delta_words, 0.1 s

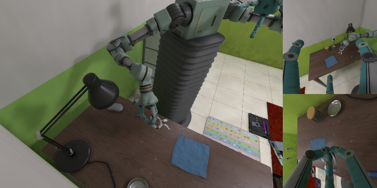R 79 587 381, 22 77 -60, -32 64 70, 5, tips 0 -8 147, 9 5 148, -12 6 148. L 500 181 647, -65 29 -70, -76 -26 59, 142, tips 0 82 147, 71 -41 147, -71 -41 147. Camera 773, 3 72 69, 100 -5 0

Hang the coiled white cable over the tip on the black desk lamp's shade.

R left 6 up 65 near 9 tipleft 1 close 5t500508496i490495495m511495495 L right 0 tipaway 0
